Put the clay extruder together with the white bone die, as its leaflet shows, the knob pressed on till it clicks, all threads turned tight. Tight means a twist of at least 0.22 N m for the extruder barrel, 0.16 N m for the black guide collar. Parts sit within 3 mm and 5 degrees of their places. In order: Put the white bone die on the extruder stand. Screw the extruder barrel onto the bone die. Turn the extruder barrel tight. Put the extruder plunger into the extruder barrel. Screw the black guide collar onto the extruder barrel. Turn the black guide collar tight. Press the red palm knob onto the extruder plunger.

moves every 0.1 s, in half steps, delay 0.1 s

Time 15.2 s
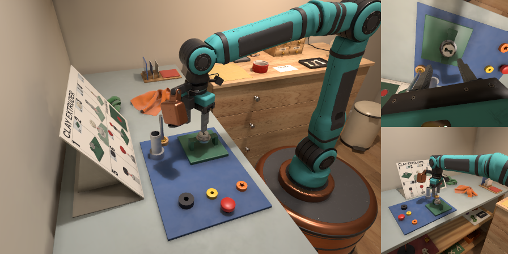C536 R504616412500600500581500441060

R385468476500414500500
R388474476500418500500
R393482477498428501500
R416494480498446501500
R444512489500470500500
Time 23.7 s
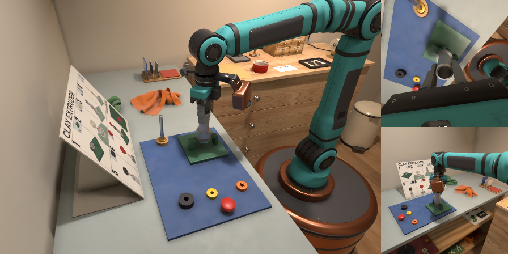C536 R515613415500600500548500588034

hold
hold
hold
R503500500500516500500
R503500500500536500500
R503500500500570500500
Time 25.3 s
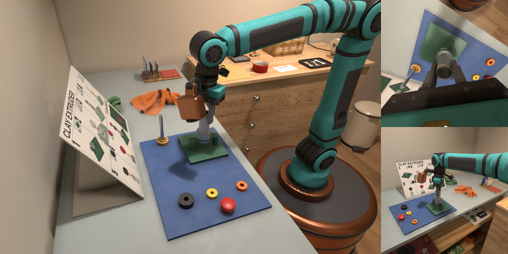C536 R516613415500600499573500432034

R503500500502622499500
R503500500502622499500
R503500500502624499500
R503500500502624499500
R503500500502624499500
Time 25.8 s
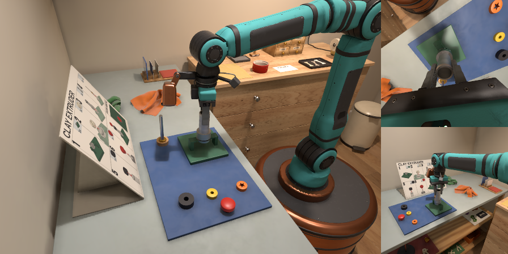C536 R516613415500600500485499401034

R503500500502622499500
R501500502502622499500
R501500502502624499500
R501500502502624499500
R501500502502624499500
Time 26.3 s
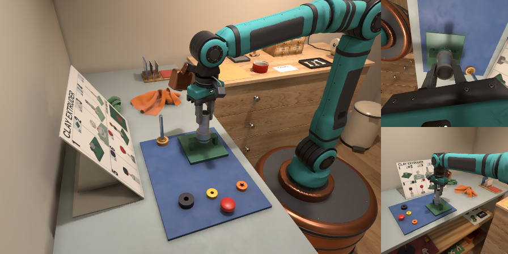C536 R515614415499600500406499466034

R501500502502622499500
R501500502502622499500
R501500502502620499500
R501500502502604499500
R501500502502582499500
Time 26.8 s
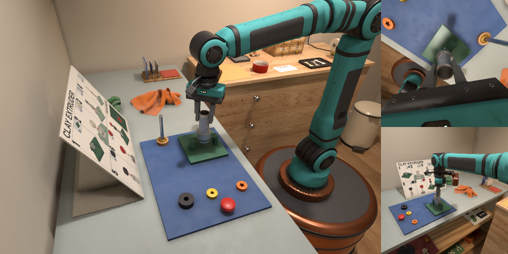C536 R515614415500600500417500556034

R501500502502548499500
R501500502500522500500
hold
hold
hold
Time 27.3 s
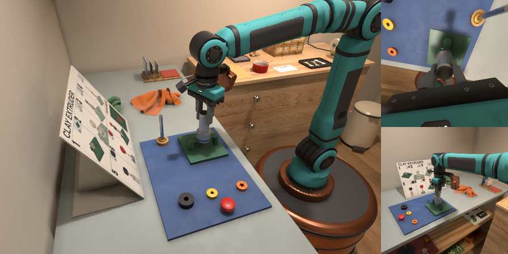C536 R515614415500600500431500572034

R501498502
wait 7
R501500502500500500513
R503500500500494500500
R503500500500474500500
R503498500500448500500
R503498500500416500500
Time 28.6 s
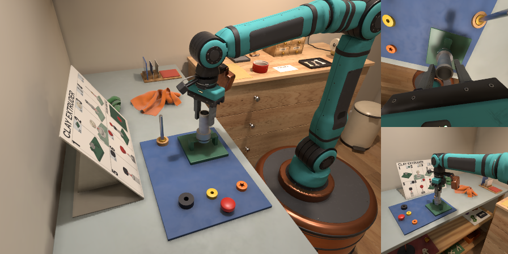C536 R516614415500600500421500561047

R503498500500394500500
R503498500500380500500
R501496502500376500500
R501496502500376500500
R501498502500376500500
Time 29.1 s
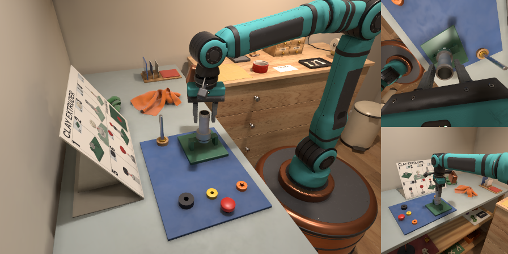C536 R515614415500600500403500475047

R503498500500376500500
R503498500500376500500
R503498500498376501500
R503498500498376501500
R501498502498376501500
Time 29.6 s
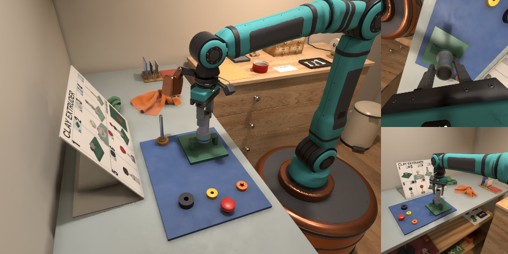C536 R516614415500600500467500405047

R501498502500376500500
R501498502500376500500
R502498499499376498500
R502496499499376498500
R501496502499378498500
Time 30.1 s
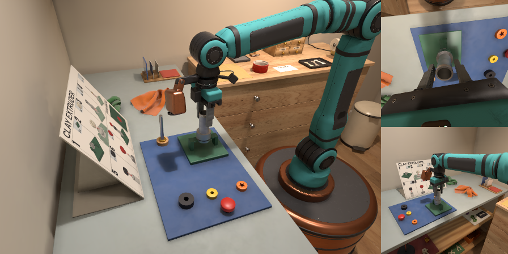C536 R516614415500600500561500421047

R501498502498378501500
R501498502497376500500
R503498500499376498500
R503498500500376500500
R503498500500376500500
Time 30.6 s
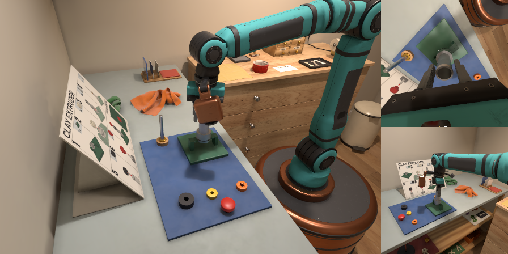C536 R516614415500600500599500516047

R503498500500380500500
R500498500499396498500
R500498500500418500500
R501498502500450500500
hold
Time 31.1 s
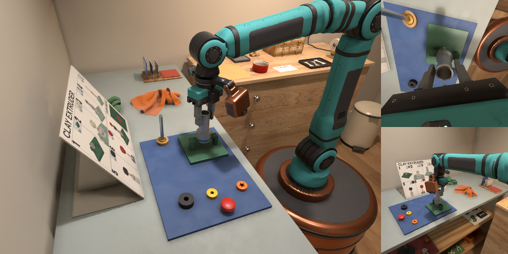C536 R516614415500600500568500573047

hold
R501498502500500500460
R502496499500502500460
R502496499500502500460
R503496500500500500490
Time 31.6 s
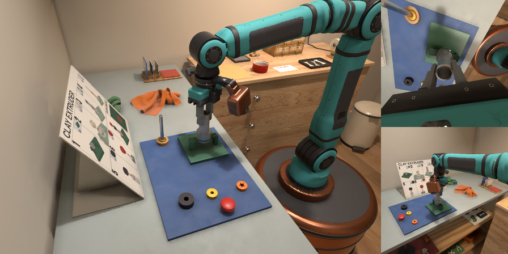C536 R516614415500600500567500574034

R503496500500504500490
R503496500500524500490
R503496500500552500500
R503496500500584500500
R503496500500606500500
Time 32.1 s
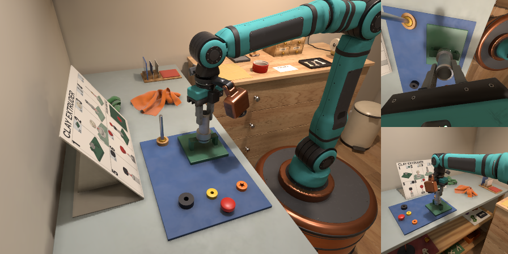C536 R516614415500600500589500545034

R503496500500618500500
R503496500500622500500
R503496500500624500500
R503498500500626500500
R503498500500624500500
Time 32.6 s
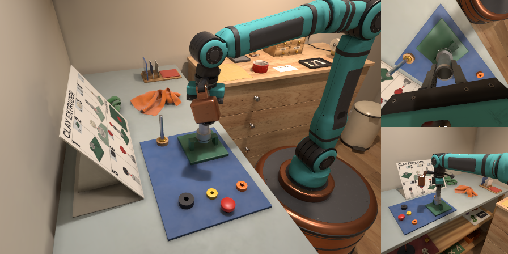C536 R516614415500600499587500451034

R503498500500624500500
R503498500500624500500
R503498500500624500500
R503498500500624500500
R503498500500624500500
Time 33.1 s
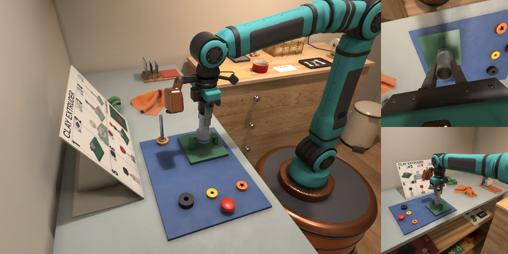C536 R516614415499600500518500402034

R501498502500624500500
R501498502500624500500
R501498502502624499500
R503498500502624499500
R503498500500624500500
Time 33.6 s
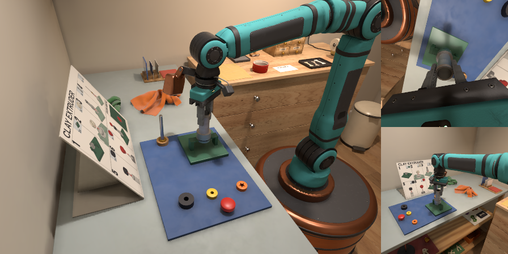C536 R516614415499600500428500431034

R503498500500624500500
R503498500502626499500
R501498502502626499500
R501498502500624500500
R503498500500620500500
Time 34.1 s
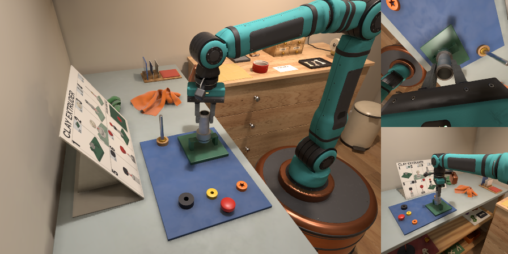C536 R516614415500600500403500523034

R503496500500604500500
R503496500500582500500
R503496500500550500500
hold
hold
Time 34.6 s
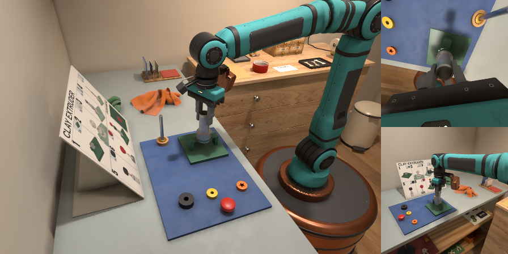C536 R516614415500600500431500572034

hold
R503496500500498500512
R503496500500494500500
R501496502500474500500
R501498502500448500500
R501500502500416500500
